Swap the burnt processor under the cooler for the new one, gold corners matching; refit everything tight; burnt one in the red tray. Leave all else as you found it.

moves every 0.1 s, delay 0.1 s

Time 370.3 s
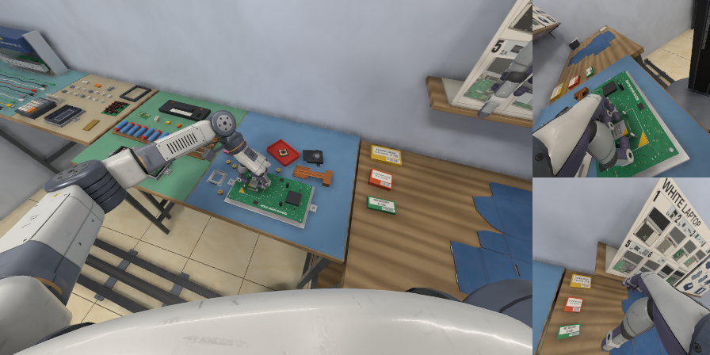C554 R606549333500600500572500569096t515488623i521606624m504606625r487607622l472604602e640539263 L491633340496599486406501534019t517478607i517432608m506456569r490459561l479460555e412583304 E495554

L501503500
L500504500
L500504500
hold
hold
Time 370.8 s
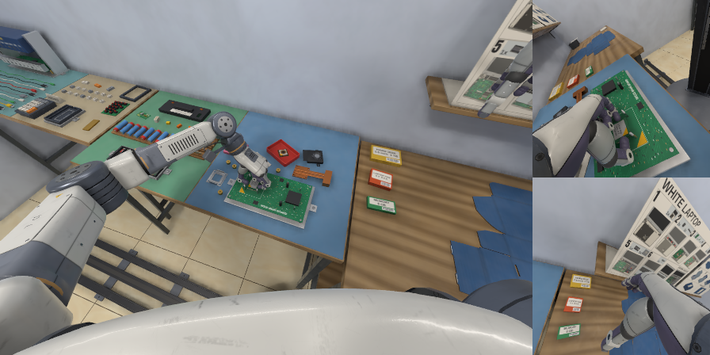C554 R606549333500600500572500569096t515488623i521606624m504606625r487607622l472604602e640539263 L491635340496599485406501534019t517478607i517432608m506456569r490459561l479460555e413583304 E495554

hold
Li500501499
Lt499500500i500501500
Lt500502500i500498500
Lt499505500i500495500
Lt499506501i499491500m500500501r500500501l500500501
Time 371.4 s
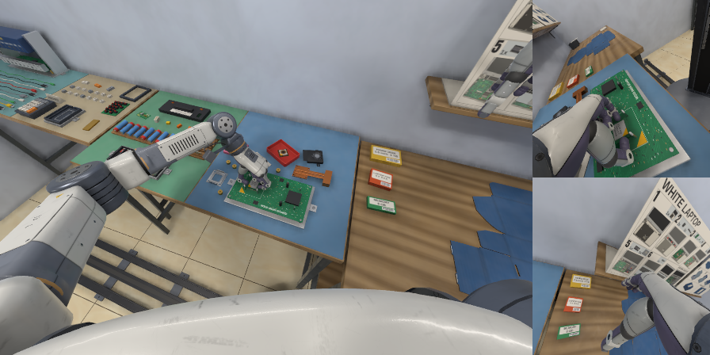C554 R606549333500600500572500569096t515488623i521606624m504606625r487607622l472604602e640539263 L491635340496599485406501534021t516480607i517431608m506456569r490459561l479460555e413584304 E495554

Lt500502500i499494500m500500503r500500502l500500502
Lm500500504r500501504l500501503
hold
L500498500m500500502
L500496500l501500501
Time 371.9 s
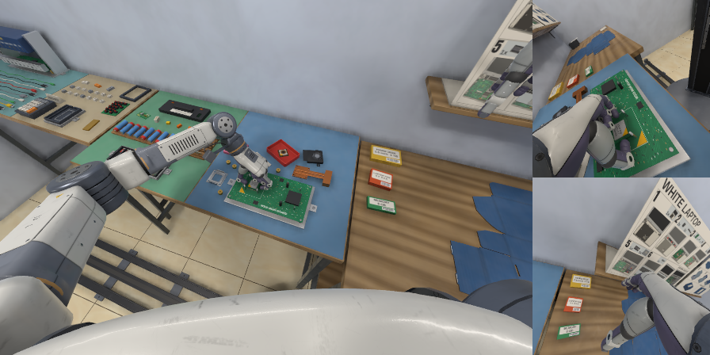C554 R606549333500600500572500569096t515488623i521606624m504606625r487607622l472604602e640539263 L491635340496599485406501534028t516483607i516424608m506456573r490460565l478461559e413584304 E495554

L500490500e497493502
L500483500e496490503
L500478500e496489503
L500477500e497490503
L500481500e498491502
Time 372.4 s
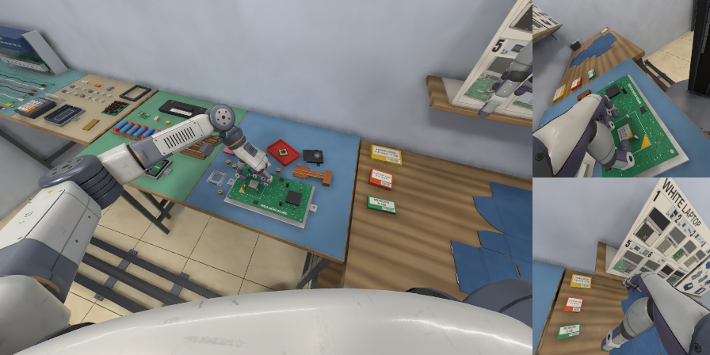C554 R606549333500600500572500569096t515488623i521606624m504606625r487607622l472604602e640539263 L491628340496599486406501534027t516483607i516424608m506456574r490460566l479461559e411580305 E495554

L500486500
L501492500
hold
hold
hold
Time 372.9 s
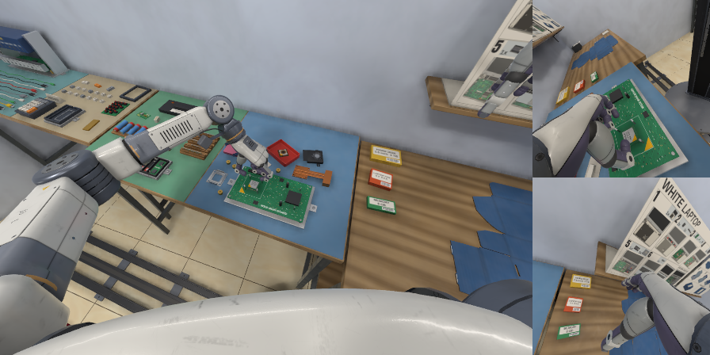C554 R606549333500600500573500569096t515488623i521606624m504606625r487607622l472604602e640539263 L492623340496599486406501534027t516483607i516424608m506456574r490460566l479461559e411578306 E495554

hold
Lt500502503i500497505m500500504
Lt501509513i501488514m499495523
Lt501519516i502478515m499477542
Lt499525511i504477508m500446543
Lt499518504i506486502m501445525
Lt498508500m501466506
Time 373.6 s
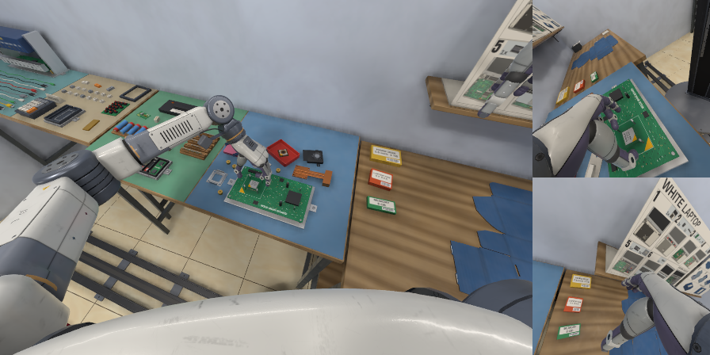C554 R606549333500600500572500569096t515488623i521606624m504606625r487607622l472604602e640539263 L492623340496599486406501534071t517502624i518400624m505432619r490460566l479461559e411578306 E495554

Lt499503499i504499500m501485499
Li502500500
hold
hold
hold
hold
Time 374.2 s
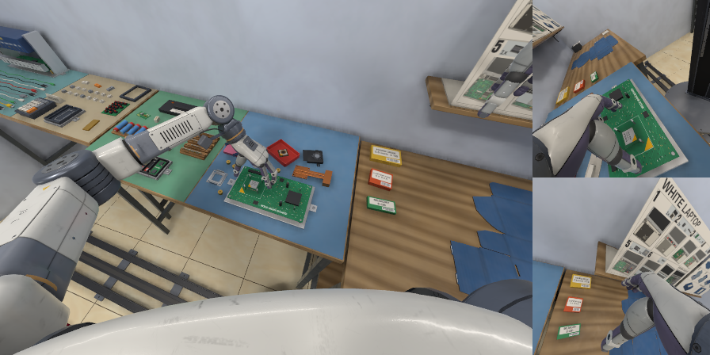C554 R606549333500600500572500569096t515488623i521606624m504606625r487607622l472604602e640539263 L492623340496599485406501534096t515512623i524396625m506394625r490460566l479461559e411578306 E495554

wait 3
L495498502501494499500t500490501i500509500m500511500
L488496504501486499500i500512500m500513500
L477495508502472499500t500491501i500511500m500513500
L469496511504461500500t500493501m500506501
L463499514505453501500t500494500m500501500e449492466
L462502514505451501500t500494500i500501500m500501500r500500498l500500498
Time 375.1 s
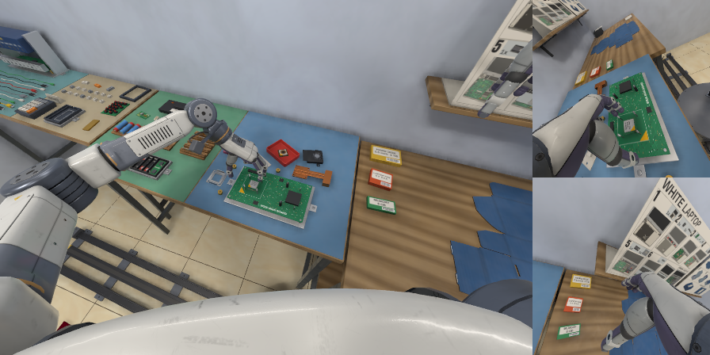C554 R606549333500600500572500569096t515488623i521606624m504606625r487607622l472604602e639539263 L484621343501599488400501501076t515500624i524409625m506409625r490460566l479461559e399577299 E495554

L463508514504450502500t500499500m500502500r500500501l500500501
L463512514504450502500m500501500r500500501l500500501
L465515514503450503500
L467514513503454503500
L475512511502464503500
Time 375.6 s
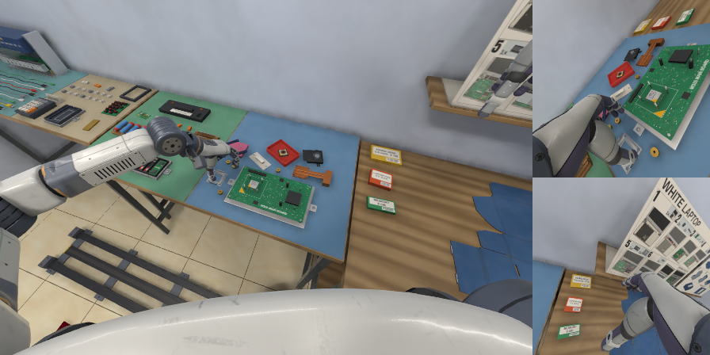C554 R606549333500600500572500569096t515488623i521606624m504606625r487607622l472604602e640539263 L467625350503600497427500432071t515497624i524410626m506410625r490460566l479461560e382575284 E495554

L483508508501476502500
L492504505500488502500
L497501502500495501500
hold
hold
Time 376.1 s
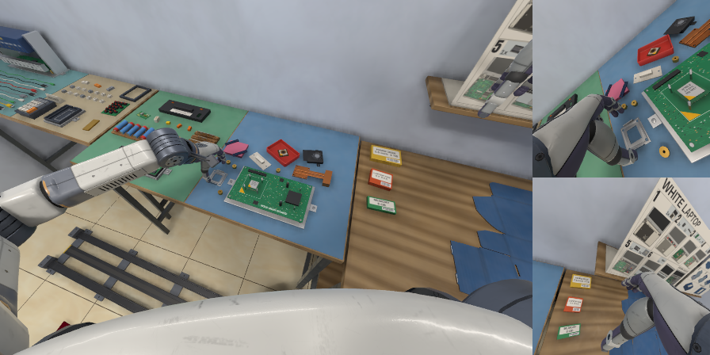C554 R606549333500600500573500569096t515488623i521606624m504606625r487607622l472604602e640539263 L458629354501600500465500406072t515497624i524410626m506410625r490460566l479461560e382578282 E495554

L500503499
L500506499
L500511499500500501500
L501514499
L501516499
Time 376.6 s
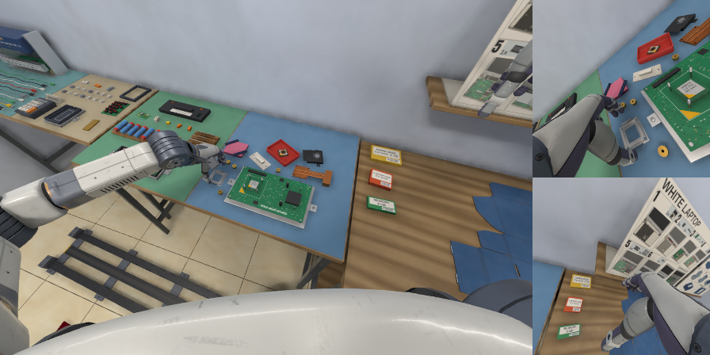C554 R606549333500600500572500569096t515488623i521606624m504606625r487607622l472604602e640539263 L458631354500600500465500406072t515497624i524410626m506410625r490460566l479461560e382579281 E495554

L500515499
L499512500
L500507500
L500503500
hold
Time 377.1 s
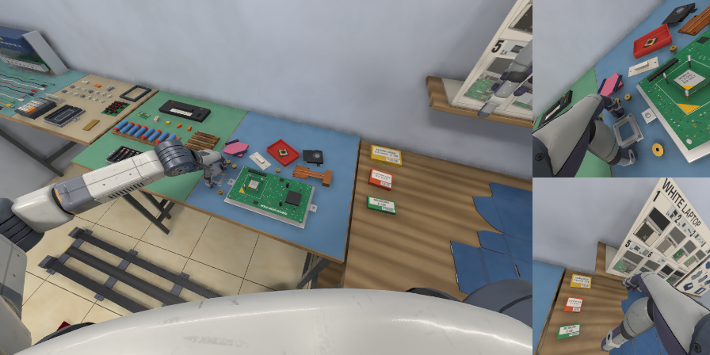C554 R606549333500600500572500569096t515488623i521606624m504606625r487607622l472604602e640539263 L458637354500600500465500406072t515497624i524410626m506410625r490460566l479461560e383582281 E495554

hold
L500501500t500495500i500504500m500505500
hold
Li500505500m500505500
Lt500496500i500505500m500505500
Lt500496500m500505500
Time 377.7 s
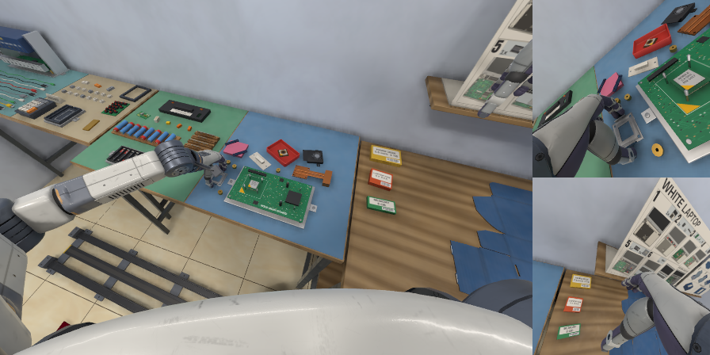C554 R606549333500600500572500569096t515488623i521606624m504606625r487607622l472604602e640539263 L458637354500600500465500406064t515493624i524414625m506414625r490460566l479461560e383582281 E495554

Lt500496500i500505500m500505500
Lt500495500i500505500m500505500
Li500505500m500505500
Lt500501500i500505500m500499500
Lt500498500i500501500m500501500
Lt500491500i500503500m500503500r500500498l500500499
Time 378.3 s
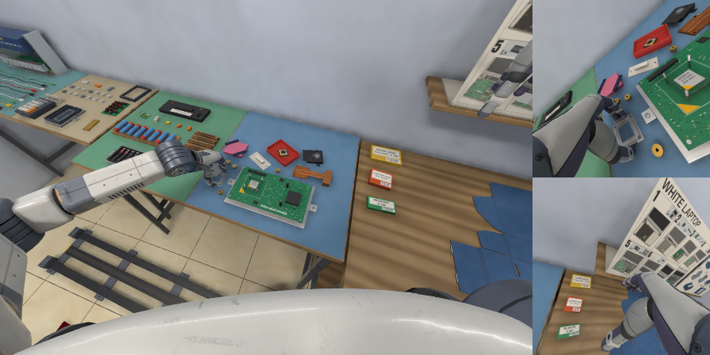C554 R606549333500600500572500569096t515488623i521606624m504606625r487607622l472604602e640539263 L458637354500600500465500406056t515491624i524420626m506419625r490460566l479461560e383582281 E495554

Lt500485499i499505499m500506499r500500497l500500497
Lt501484498i499507499m500507498r500500497l501500497
L500498500i499508499m500508498r500500497l501499497
L500495501t501485498r500500497
L500489501m500508499r500500497l500500498
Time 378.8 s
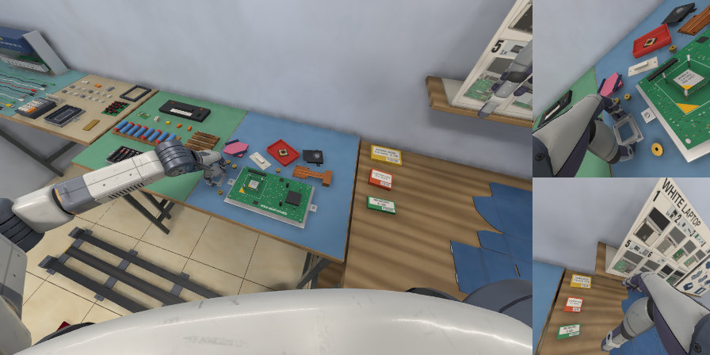C554 R606549333500600500572500569096t515488623i521606624m504606625r487607622l472604602e640539263 L458637354500600500465500406053t515488624i523420625m506420625r490460562l479460556e383582281 E495554

L500484500r500500497l500500498e497490503
L500485500
L500489500r500499497l500499498
hold
hold
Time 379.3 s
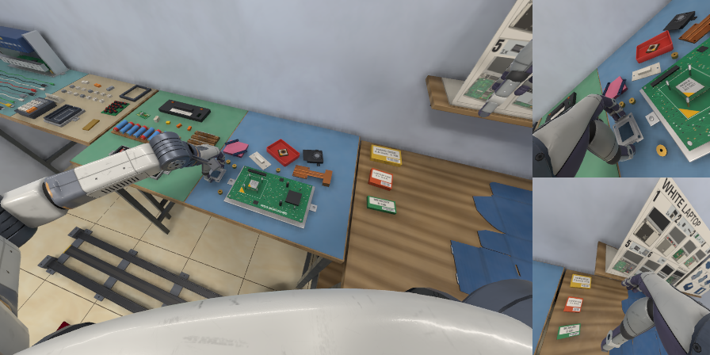C554 R606549333500600500572500569096t515488623i521606624m504606625r487607622l472604602e640539263 L458631354500600500465500406053t515488624i523420625m506420625r490459558l479459553e382578282 E495554

Lr500499499l500499498
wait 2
L506497498r499499499
L513492495
L526485491
L537481487501501500500
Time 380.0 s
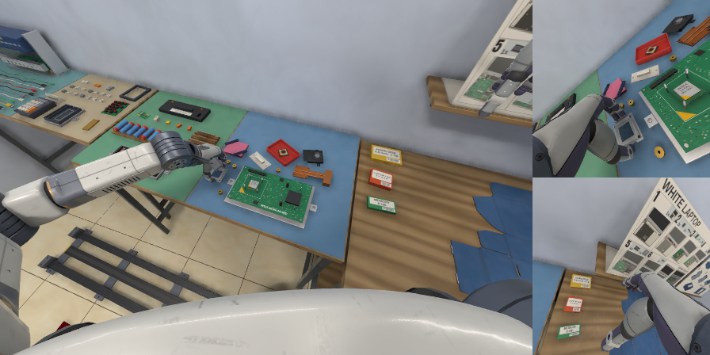C554 R606549333500600500572500569096t515488623i521606624m504606625r487607622l472604602e640539263 L459630353500600500465500406053t515488624i523420625m506420625r490458556l478458551e383578283 E495554

L547479483
L549482482
L549489482501500500500e532505526
L546498483
L534503487
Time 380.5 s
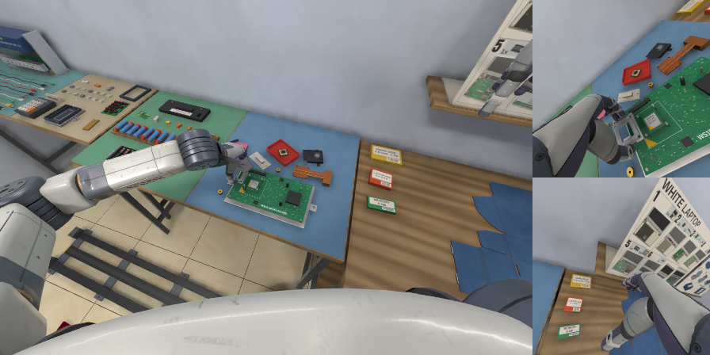C554 R606549333500600500573500569096t515488623i521606624m504606625r487607622l472604602e640539263 L481621345500600501464501407053t515488624i523420625m506420625r490458556l478458551e394581293 E495554

L522504492500501500500
L510503497
hold
hold
hold
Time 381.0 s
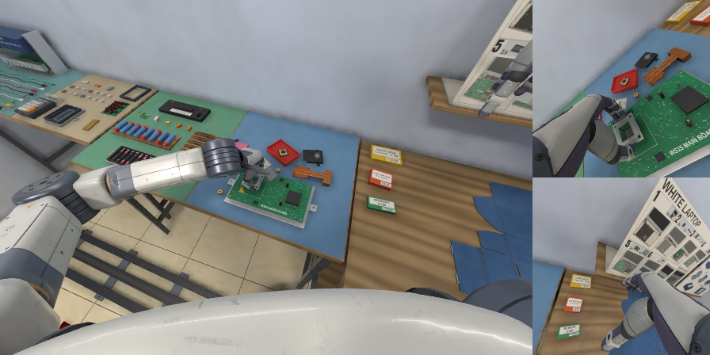C554 R606549333500600500572500569096t515488623i521606624m504606625r487607622l472604602e640539263 L492623341500600502464502407053t515488624i523420625m506420625r490458556l478458551e402584298 E495554

hold
L499501500
L499503500
L499505500
L500507500500499500500
L500508500
L500510499
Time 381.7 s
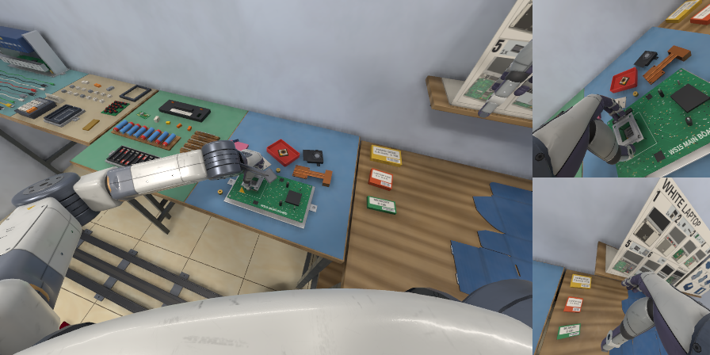C554 R606549333500600500572500569096t515488623i521606624m504606625r487607622l472604602e640539263 L491624342500600502464502407053t515488624i523420625m506420625r490458556l478458551e401585297 E495554

L500512500
L500511500
L500509500
hold
hold
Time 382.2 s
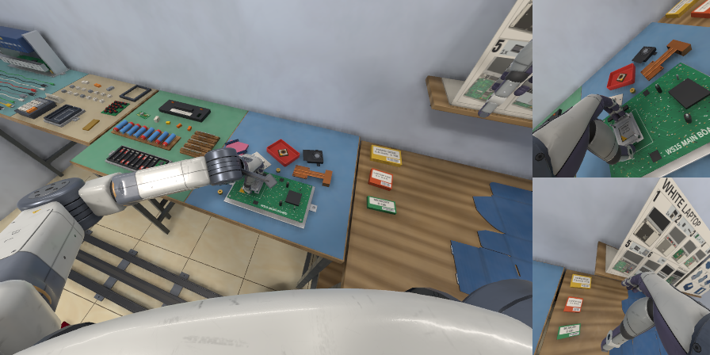C554 R606549333500600500572500569096t515488623i521606624m504606625r487607622l472604602e640539263 L492629341500600502465502406053t515488624i523420625m506420625r490458556l478458551e402587296 E495554

hold
Lt500492500i500504500m500504499
Lt500501500i500501500m500501500
Lt500502500i500498500m500498500
Lt500504500i500496500m500496500
Lt500507500i500491500m500491500r500501502l500501501
Lt500506500i500493500r501503503l501502505
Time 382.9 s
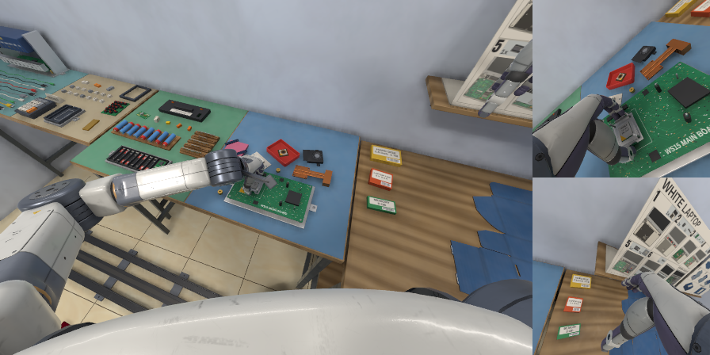C554 R606549333500600500572500569096t515488623i521606624m504606625r487607622l472604602e640539263 L492630341500600502465502406060t515492624i524417625m506417625r490458556l478458551e402587296 E495554

Lt500503500r500501506l500501504
Lm500499500r500501504l501502504
L500498500t500499500l501501504
L500495500r500500502l501501504
L500489501r500500502
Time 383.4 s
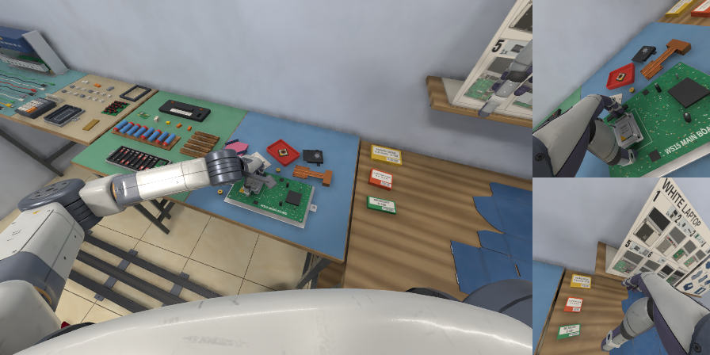C554 R606549333500600500572500569096t515488623i521606624m504606625r487607622l472604602e640539263 L492629341500600502465502406070t515496624i524411625m506411625r490460562l479461557e402587296 E495554

L500482501r500500502
L500480500r500500502
L500484500r500500502e499490505
L500491499
L500496500
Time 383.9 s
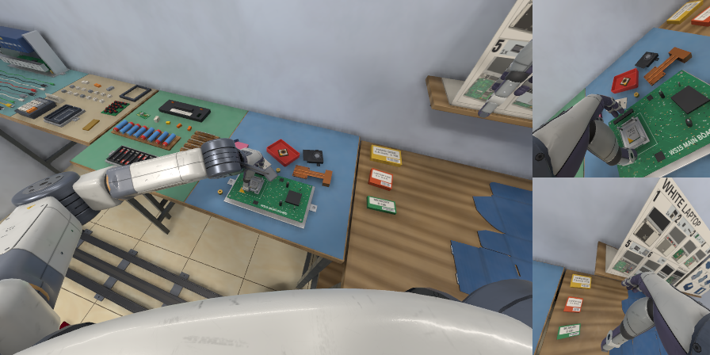C554 R606549333500600500572500569096t515488623i521606624m504606625r487607622l472604602e640539263 L492622341500600502465502407070t515496624i524411625m506411625r490460565l479461559e402584297 E495554

hold
hold
L505499502499500499500t500488500i500512500m500512500
L512499503
L524498506500500498500t500489500i500512500m500512500
L534499508500500498500t500492500i500505500m500505500
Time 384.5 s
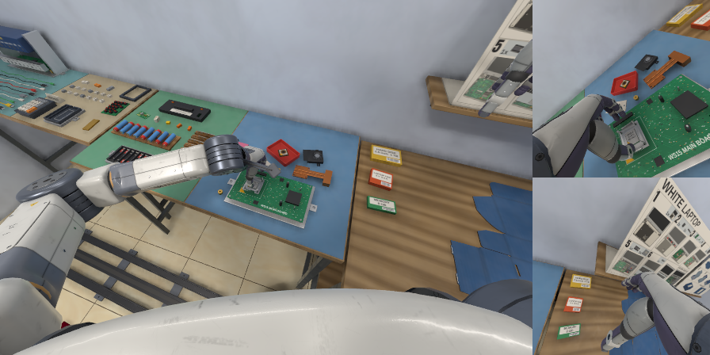C554 R606549333500600500572500569096t515488623i521606624m504606625r487607622l472604602e640539263 L495621342501600501465501407049t515486624i524422625m506421625r490460566l479461559e403583299 E495554

L541499510499500497500t500498500i500505500m500505500
L543500511499500497500t500497500e538502516
L544500511500500497500t500499500e538501514
L544500511500499497500t500493499i500504499m500504499r500500499l500499499e539501512
L544501511500499497500t500498500i500501500m500501500r500499500l500499500e539502510
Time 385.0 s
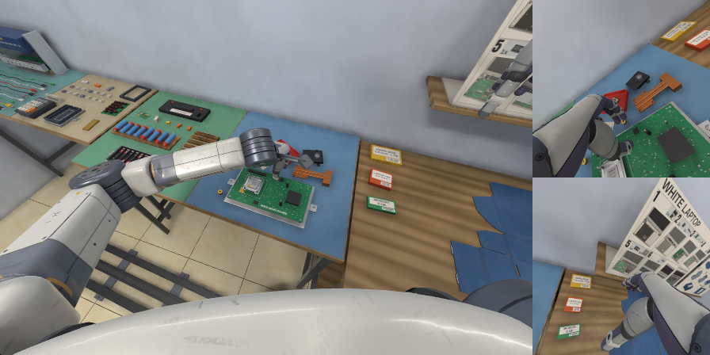C554 R606549333500600500573500569096t515488623i521606624m504606625r487607622l472604602e640539263 L515621347506600500465502406037t515480624i524428625m506428625r490460566l479461559e420585306 E495554

L544503511499499496500i500499500m500499500r500500501l500500501e539502508
L543507510r500500501
L542510510500500497500t500501500
L540511510500500497500e536500502
L537511509500500497500e532490505
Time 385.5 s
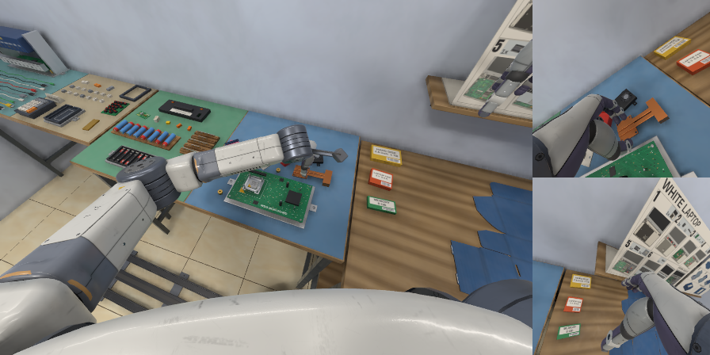C554 R606549333500600500572500569096t515488623i521606624m504606625r487607622l472604602e640539263 L536624352511599499466502406035t515478624i524428625m506428625r490460566l479461560e440586310 E495554

L528508507500500497500e523486506
L518506504e515490504
L508502503e507495502
hold
hold
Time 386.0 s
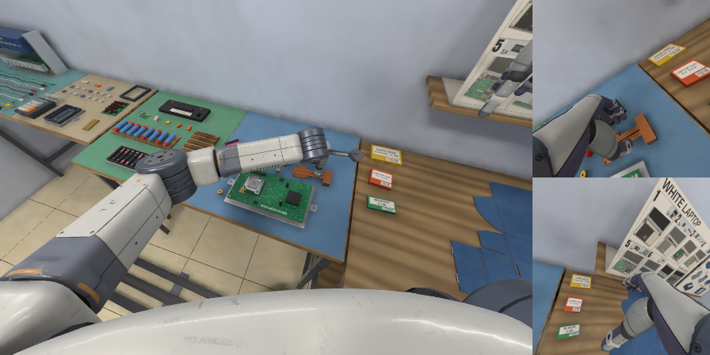C554 R606549333500600500572500569096t515488623i521606624m504606625r487607622l472604602e639539263 L547627355513599498466503406036t515479624i524428625m506427625r490460566l479461560e450582312 E495554

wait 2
L500503499
L500506499500499500500
L500511499
L500514500
L500517500501500500500
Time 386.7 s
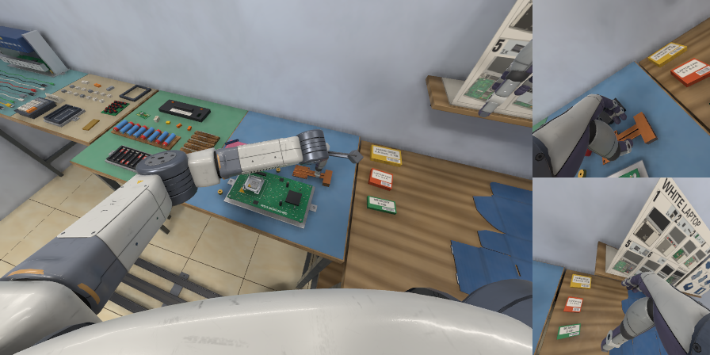C554 R606549333500600500572500569096t515488623i521606624m504606625r487607622l472604602e640539263 L547629355514599498467503406036t515479624i524428625m506427625r490460566l479461560e451583311 E495554

L500515500
L499512500
L500507500
L500504500
hold
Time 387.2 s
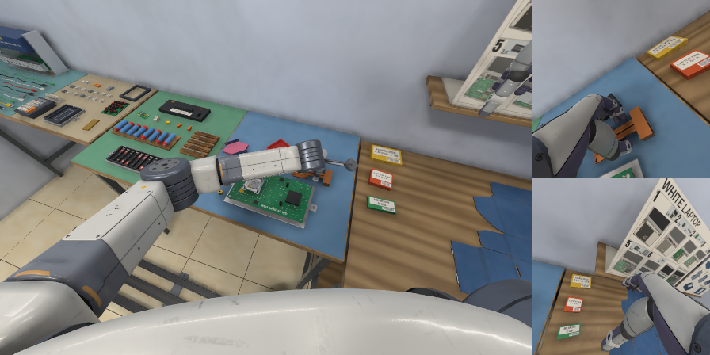C554 R606549333500600500572500569096t515488623i521606624m504606625r487607622l472604602e640539263 L547635355514599499467504406036t515479624i524428625m506427625r490460566l479461560e451586310 E495554

hold
Lt500495500i500504500m500505500
hold
Lt500495500i500504500m500505500
Lt500496500i500504500m500505500
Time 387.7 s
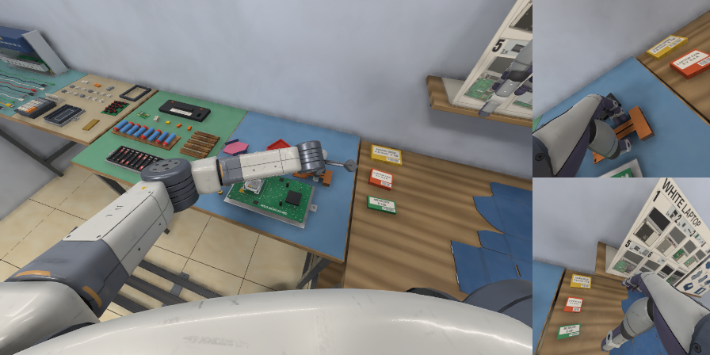C554 R606549333500600500572500569096t515488623i521606624m504606625r487607622l472604602e640539263 L547636355514599499467504406029t515475624i524431625m506431625r490460566l479461560e451586310 E495554

Lt500496500i500504500m500505500
Lt500496500i500504500m500505500
Lt500501500i500505500m500500499
Lt500498499i500501500m500502499
Lt500492498i499502499m500504498r500500499l500500499
Lt501486496i499503498m500506498r500500497l501500497
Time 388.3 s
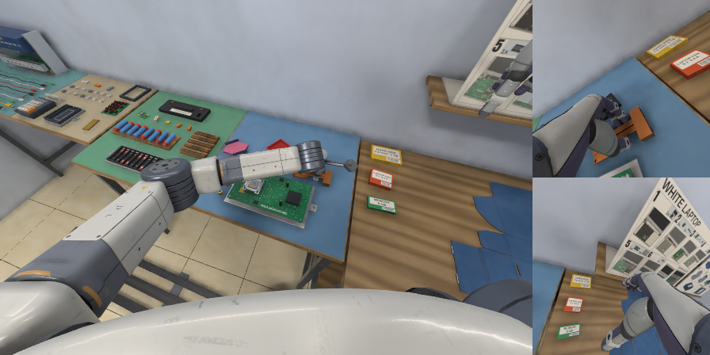C554 R606549333500600500572500569096t515488623i521606624m504606625r487607622l472604602e640539263 L547635355514599499467504406021t515473624i524436626m506436625r490460566l479461560e451586310 E495554

L500499500t501484496i499506498m500507498
L500497500r500500497l501499497
L500493500t501486496m499508497r500500497l501500497
L500488500r500500497l500500498
L500484500r500500497l500500498
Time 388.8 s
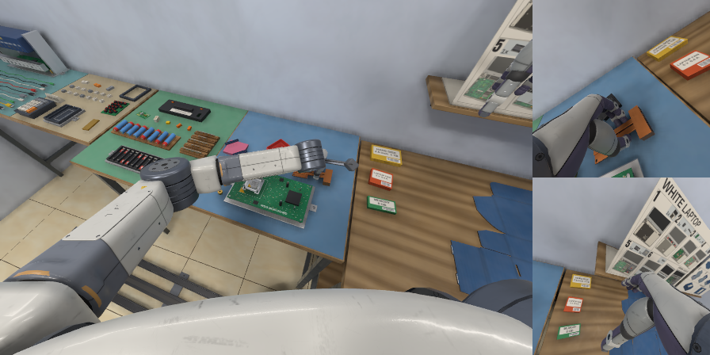C554 R606549333500600500572500569096t515488623i521606624m504606625r487607622l472604602e639539263 L547634355514599499467504406019t515470624i523436625m506436625r490460561l479461555e451586310 E495554

L500485500
L500489500r500499497l500499498
hold
hold
Lr499499499l500499498
